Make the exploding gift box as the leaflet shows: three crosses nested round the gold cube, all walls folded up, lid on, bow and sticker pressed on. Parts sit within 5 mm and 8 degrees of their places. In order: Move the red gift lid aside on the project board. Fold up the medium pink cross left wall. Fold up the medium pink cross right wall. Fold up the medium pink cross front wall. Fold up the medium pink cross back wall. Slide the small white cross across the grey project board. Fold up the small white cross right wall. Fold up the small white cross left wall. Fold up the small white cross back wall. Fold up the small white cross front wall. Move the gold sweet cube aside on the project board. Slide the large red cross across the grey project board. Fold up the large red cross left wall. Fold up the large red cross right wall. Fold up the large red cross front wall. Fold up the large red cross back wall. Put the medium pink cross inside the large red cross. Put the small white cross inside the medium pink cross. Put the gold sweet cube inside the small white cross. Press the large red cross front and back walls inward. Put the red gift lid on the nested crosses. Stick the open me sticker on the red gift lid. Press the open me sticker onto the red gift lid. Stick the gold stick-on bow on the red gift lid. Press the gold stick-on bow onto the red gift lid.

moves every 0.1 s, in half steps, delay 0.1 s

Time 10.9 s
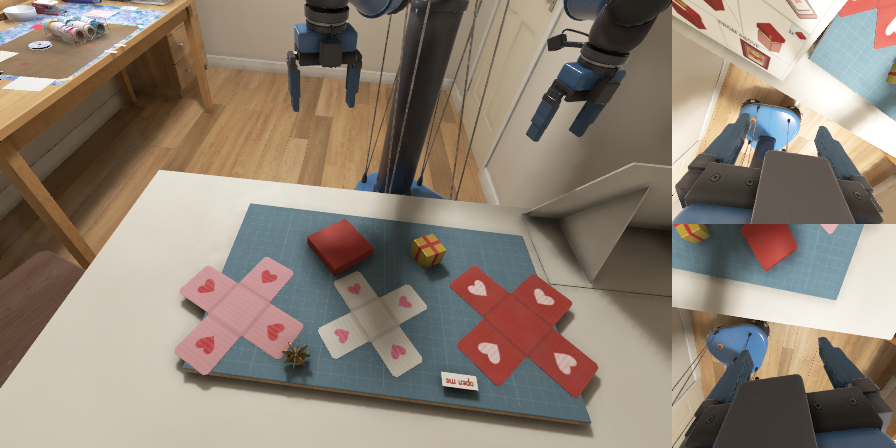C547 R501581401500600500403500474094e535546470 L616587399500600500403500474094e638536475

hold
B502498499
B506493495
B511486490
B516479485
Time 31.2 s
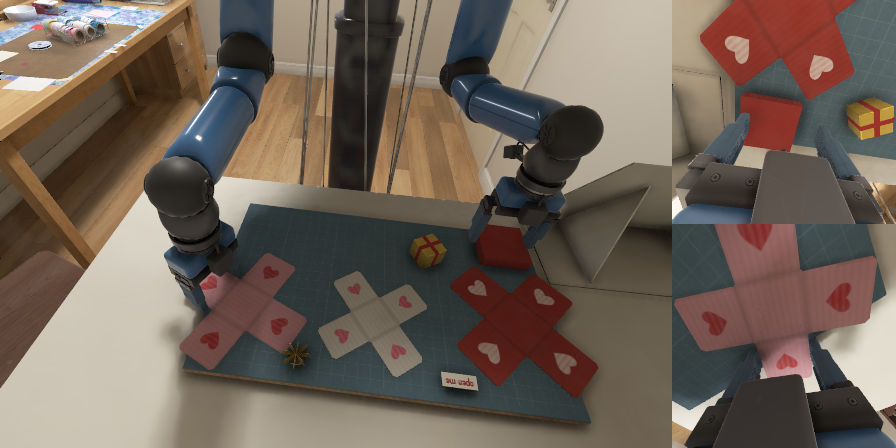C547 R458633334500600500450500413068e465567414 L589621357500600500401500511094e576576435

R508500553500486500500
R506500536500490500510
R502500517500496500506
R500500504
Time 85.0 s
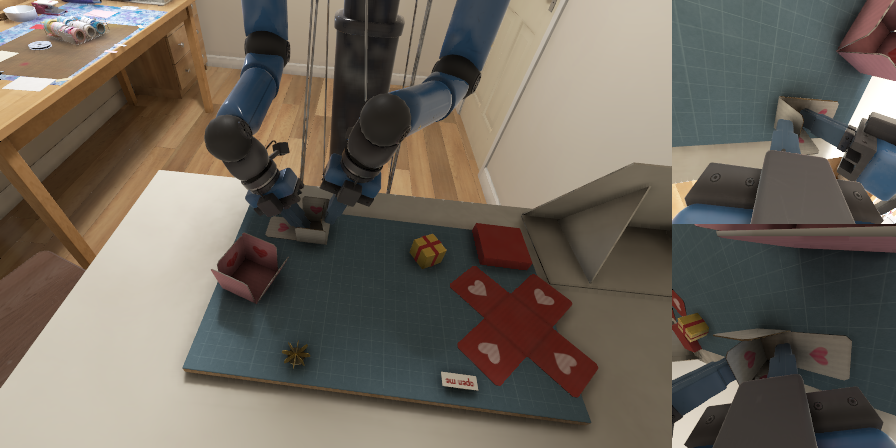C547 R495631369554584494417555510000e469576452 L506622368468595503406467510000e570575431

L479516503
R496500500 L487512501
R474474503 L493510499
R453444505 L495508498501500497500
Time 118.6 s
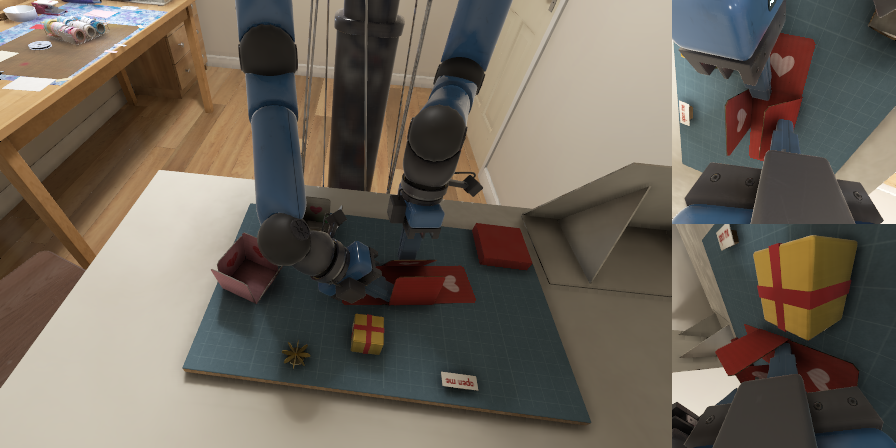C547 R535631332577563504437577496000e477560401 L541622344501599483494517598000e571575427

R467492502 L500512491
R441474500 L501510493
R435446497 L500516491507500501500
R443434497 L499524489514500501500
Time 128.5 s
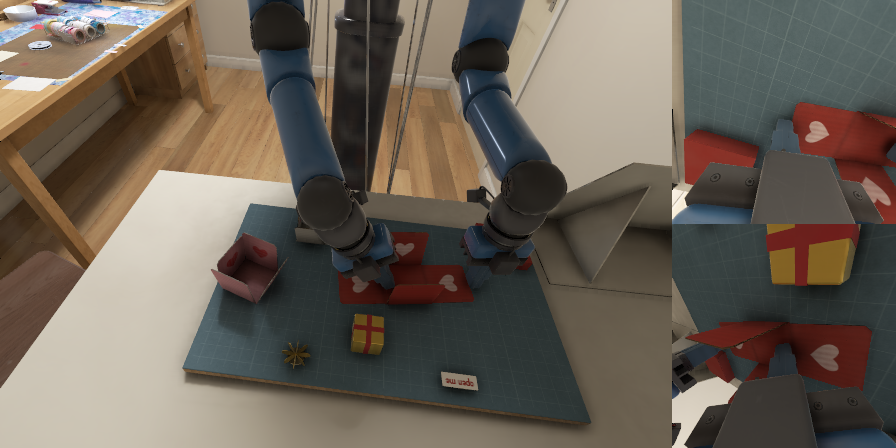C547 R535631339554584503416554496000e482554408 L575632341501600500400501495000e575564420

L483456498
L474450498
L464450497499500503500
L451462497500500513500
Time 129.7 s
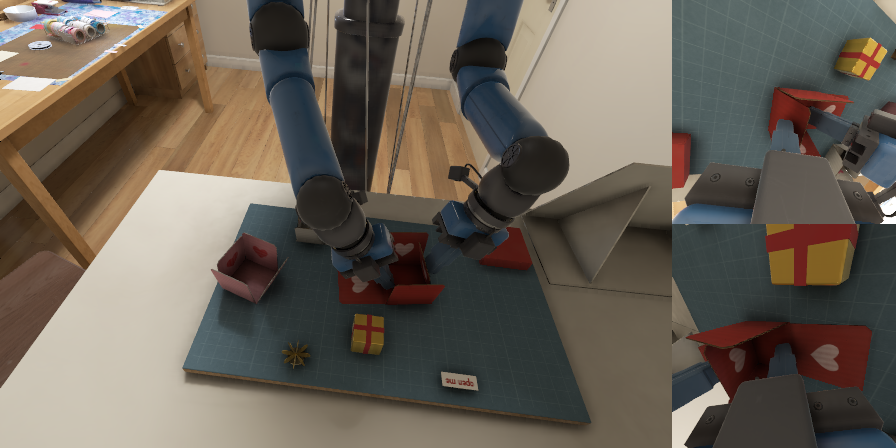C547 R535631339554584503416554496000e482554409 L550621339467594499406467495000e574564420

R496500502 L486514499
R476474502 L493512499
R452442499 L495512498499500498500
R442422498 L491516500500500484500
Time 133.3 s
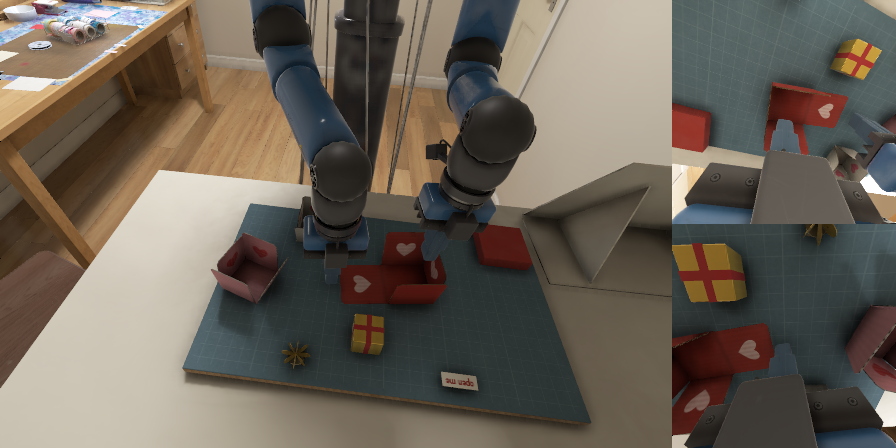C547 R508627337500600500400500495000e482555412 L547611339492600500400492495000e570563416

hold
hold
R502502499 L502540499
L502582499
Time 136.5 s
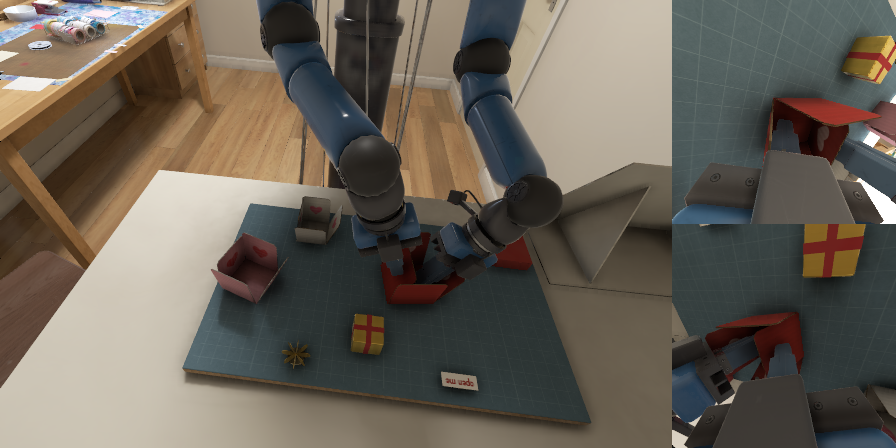C547 R537622339534594502406534495000e486554410 L548631339451587497413451495000e576563419

R509510500 L522466502
R506510499498500501500 L542426502
R508518502499500514500 L554410502
R513524502498500530500 L557414505
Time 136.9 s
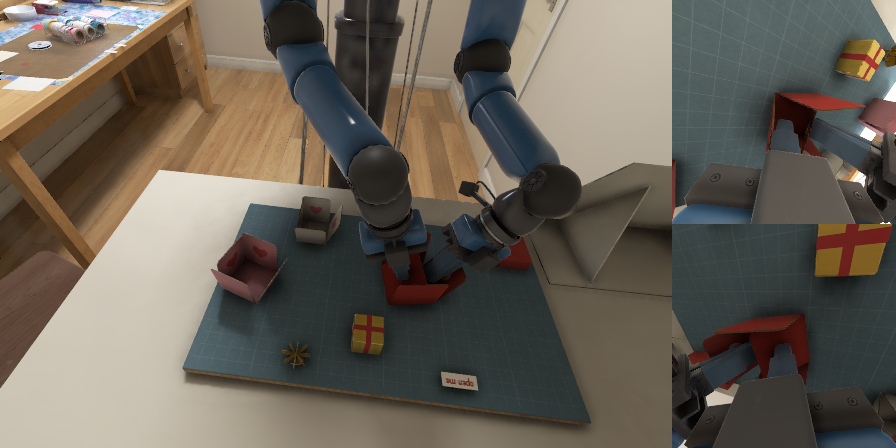C547 R540625339533594502406533495000e488553409 L553623339450587497413450495000e577564421

R512528500498500538500 L559438504
R507528501498500538500 L554466502
R504518500497500529500 L532486501
R500504500499500519500
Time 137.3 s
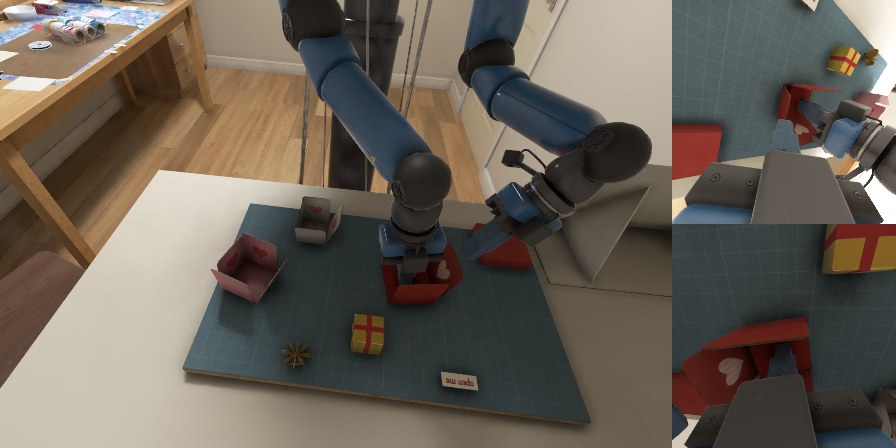C547 R542631339508600501400508495000e498546403 L565610340450587497413450495000e579564420

R496502502 L500500500
hold
hold
R489486501
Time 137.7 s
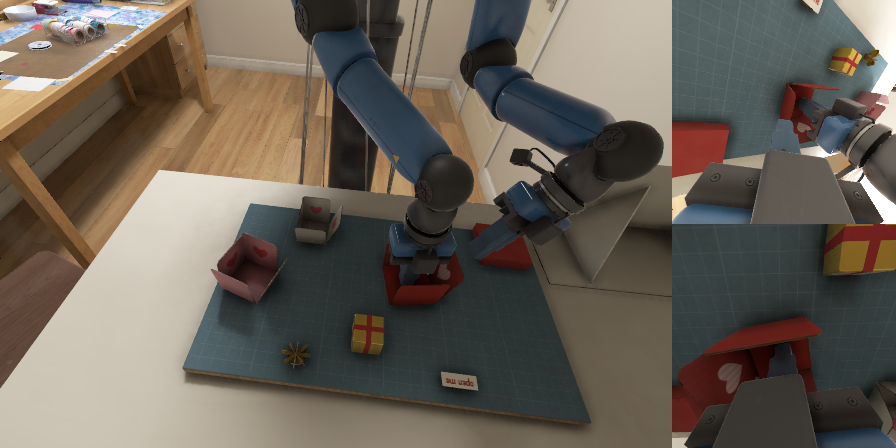C547 R542631339500600500400500495000e502543401 L567610340450587497413450495000e580564420

R479468500
R470462498500500500500
R462468501 L498498501
R456480499
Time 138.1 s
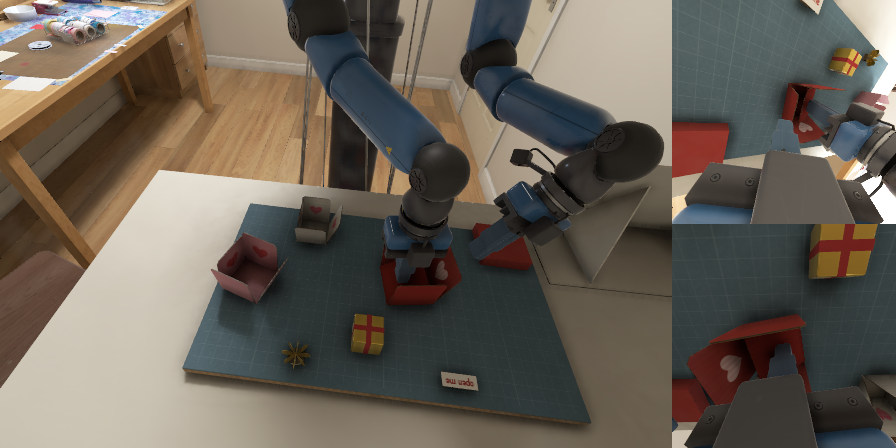C547 R538626339500600500400500495000e498547405 L567610340450587497413450495000e580564420

R456490499
R459492500
R461490499500496500540 L504500498501500497500
R436482499501472502540 L515496485500500488500
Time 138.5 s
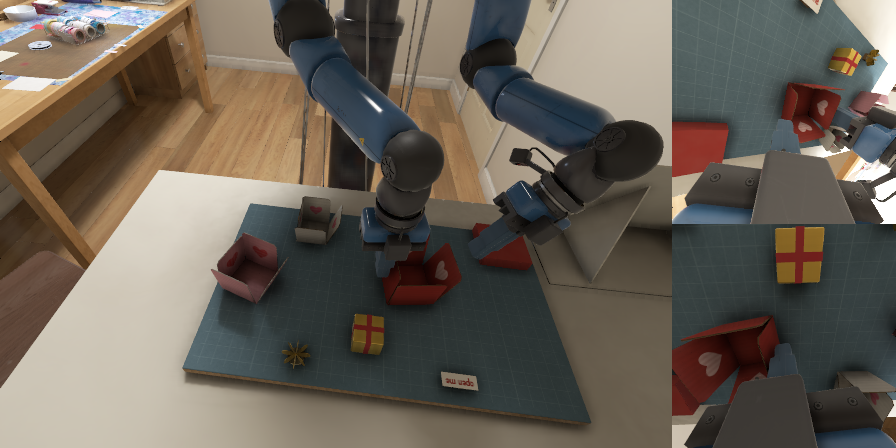C547 R529622338500600500400500495000e492551408 L567609340450587497413450495000e580564420

R406474499501448502540 L529492473501500477500
R392468498500438500540 L535490467502500470500
R391462496500436500540 L535490465502500470500
R391462496501436502540 L535490465502500470500
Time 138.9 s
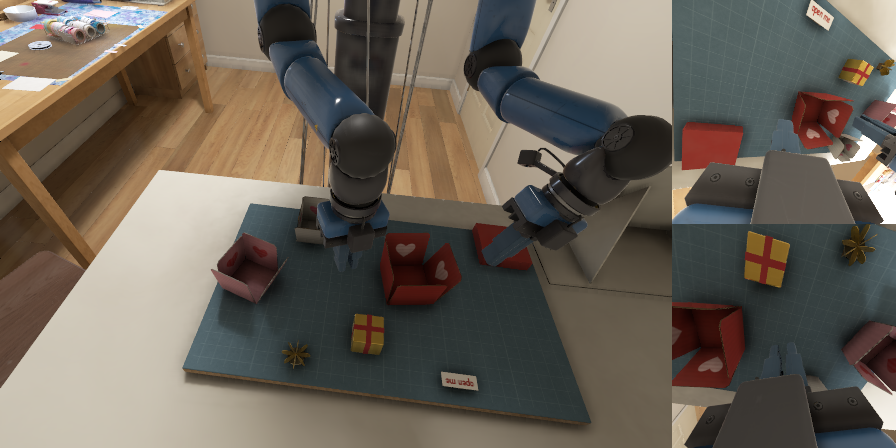C547 R511617338500600500407500463018e483556413 L572608335464593498407464495000e580562415

R391466496501436502540 L538492465502500470500
R390478499501436502540 L536492466502500470500
R392490502501438502533 L536490469502500470500
R411502503500452500500 L529492475500500475500
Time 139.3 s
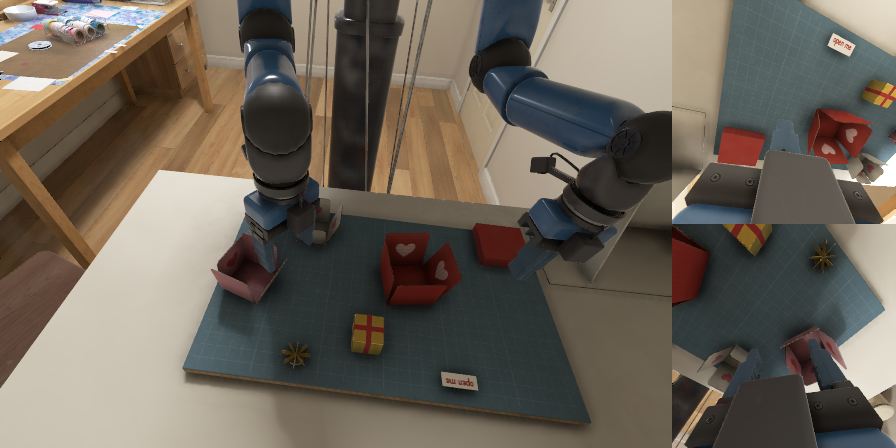C547 R486610337500600500436500423075e474558416 L580606327486599500401486494000e579560406

R436508503500466500500 L519494481499500482500
R468508504499482503500 L510496490
hold
hold
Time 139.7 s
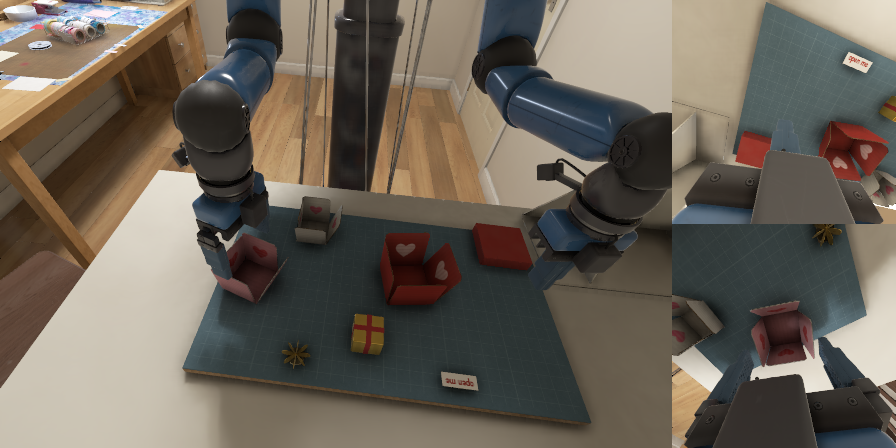C547 R472611338500600500459500409094e470559417 L585605323500600500400500494000e579558402

R502498499
hold
hold
R497500499 L498500501
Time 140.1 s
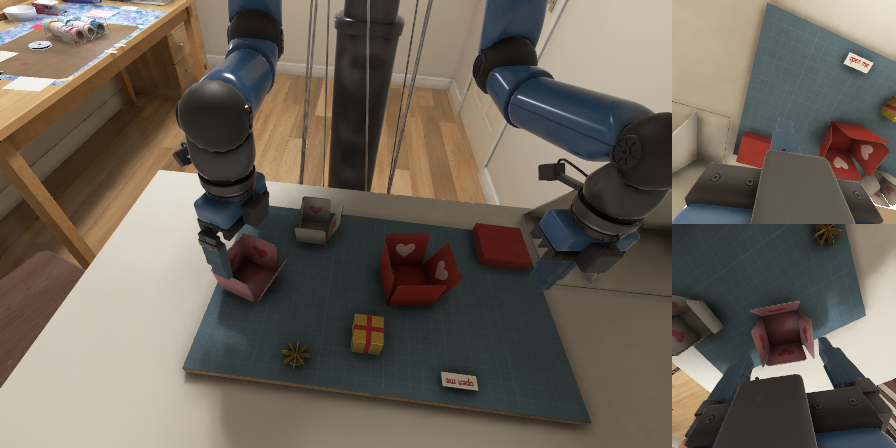C547 R472611338499600500459499409094e470559417 L585605323500600500400500494000e579558402

L498500501
L498500501
hold
hold
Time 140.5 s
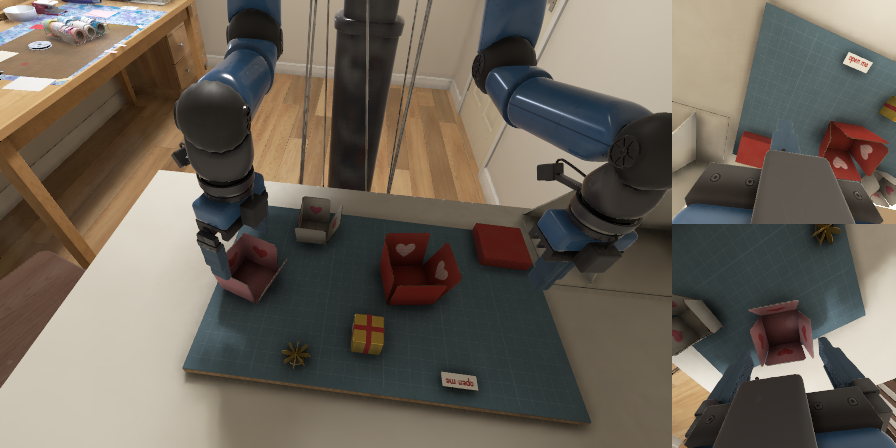C547 R472611337499600500459500409094e470559417 L585605323500600500400500494000e579558402

R500518500
R500536500
R499536503
R501524502
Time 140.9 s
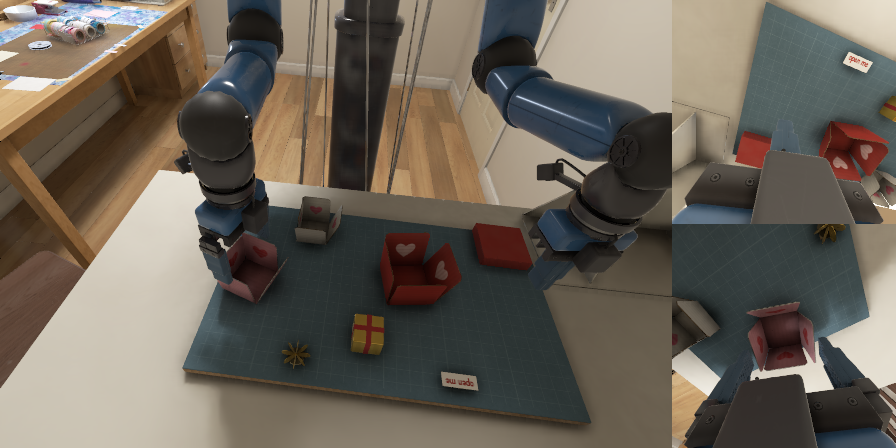C547 R472615337499600500459500409094e470559417 L585605323500600500400500494000e579558402

R500512500
hold
hold
R500500500500500500476
hold
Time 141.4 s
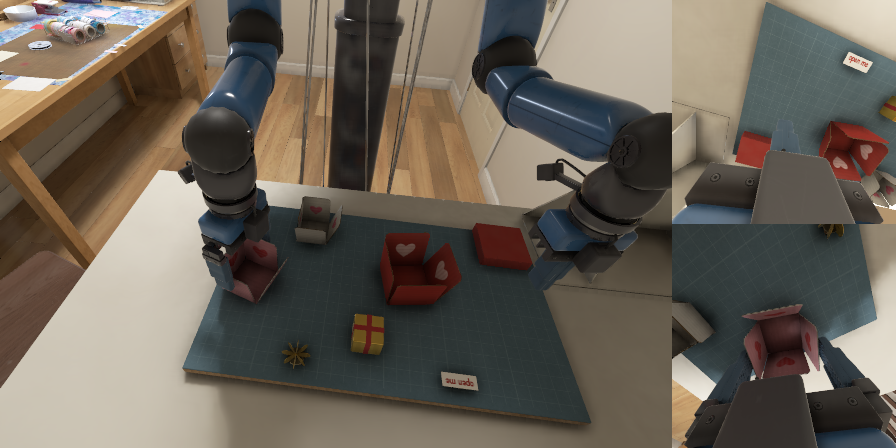C547 R472618337499600500459500409094e470559418 L585605323500600500400500494000e579558402

hold
hold
hold
hold
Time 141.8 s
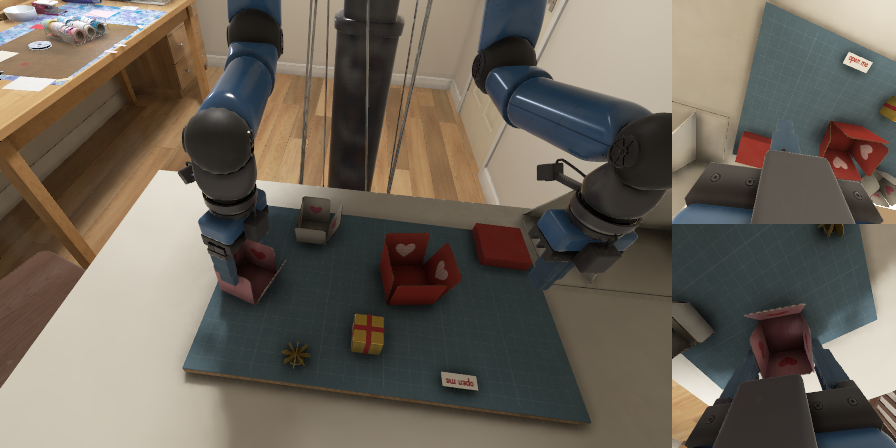C547 R472618337499600500459500409072e470559418 L585605323500600500400500494000e579558402

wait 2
R501484502
R508468502
R550460504500494500500
R595460507502486499500
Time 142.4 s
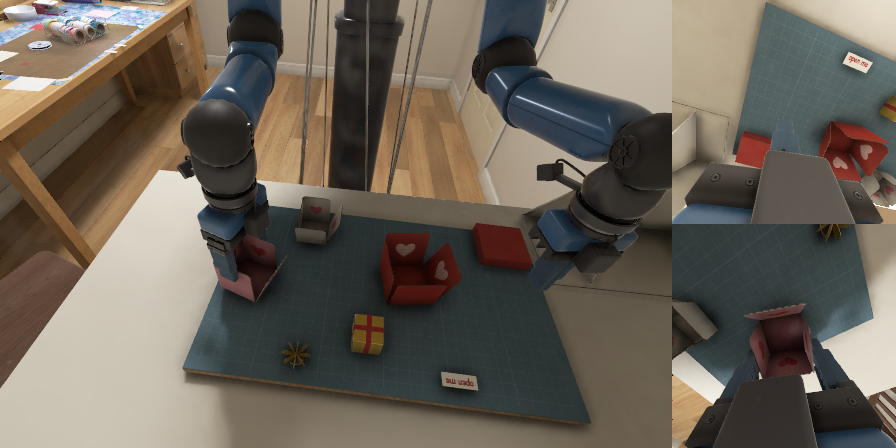C547 R472615337499600500459499409072e470559418 L585605323500600500400500494000e579558402

R616456507500482500500
R617452505500480500500
R615452501502478499500
R615450498502476499500
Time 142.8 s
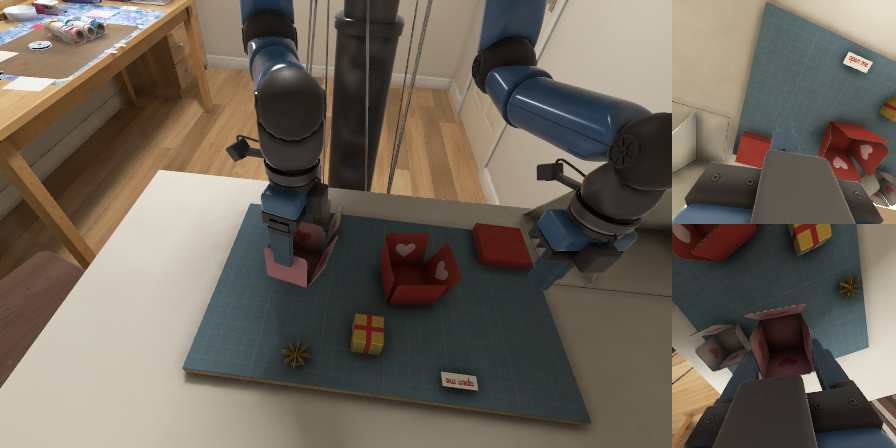C547 R495605339499600500471499404072e477558416 L585605323500600500400500494000e579558402

R615456498500474500500
R617464497499472498500
R621478496501472497500
R619490496502476499500
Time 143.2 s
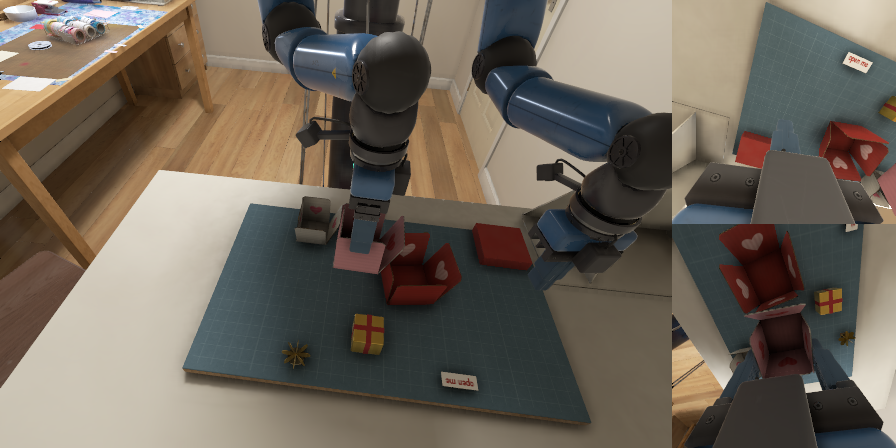C547 R521596339499600500490500400072e488553410 L585605323500600500400500494000e579558402

R598502501500482500500
R569508501499486498500
R532506501
R507500501
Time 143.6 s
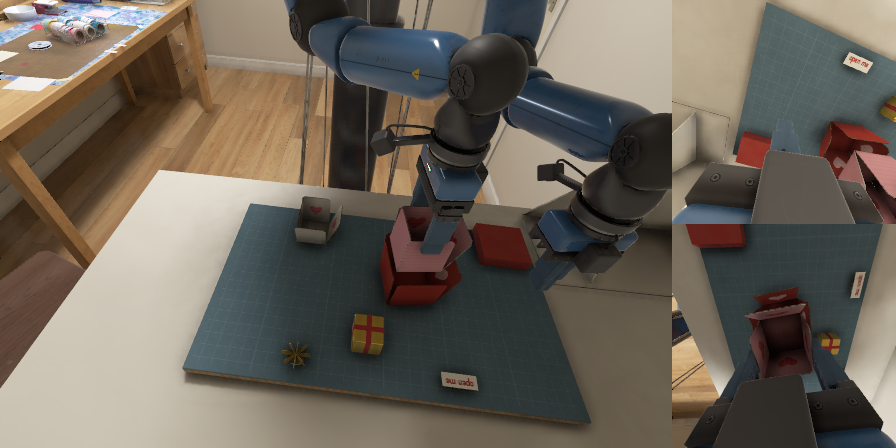C547 R543596339499600500506500400072e499546405 L585605323500600500400500494000e579558402

hold
hold
R500516500
R500536500
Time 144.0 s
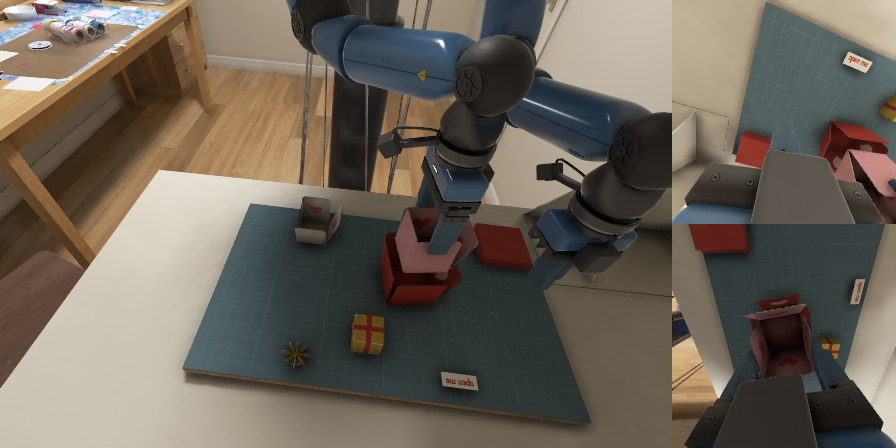C547 R544596339500600500506500400072e500546405 L585605323500600500400500494000e579558402

R501550502
R500556500
R498558501
R496554500
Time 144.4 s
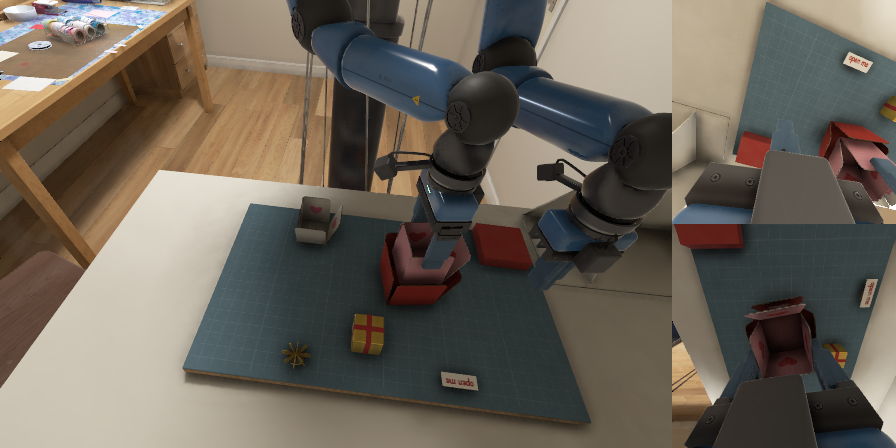C547 R544606339500600500506500400072e500546405 L585605323500600500400500494000e579558402

R496544500
R496532500
R496520500
R496512500500500500506
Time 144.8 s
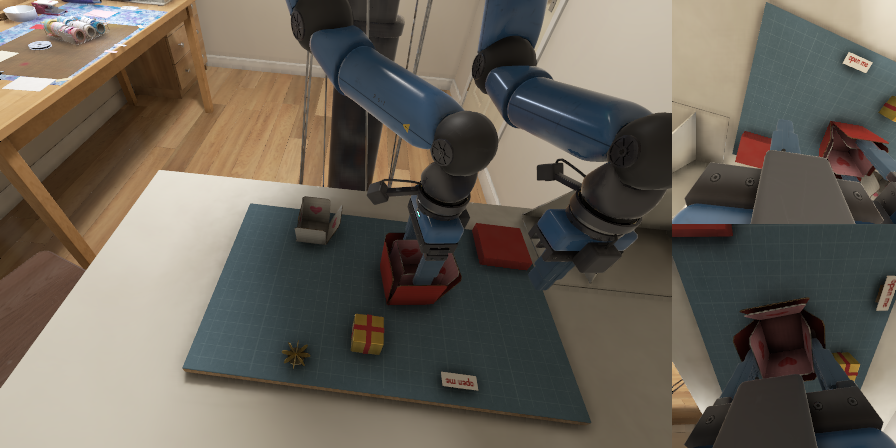C547 R543616339500600500506500400072e500546405 L585605323500600500400500494000e579558402

hold
hold
hold
hold
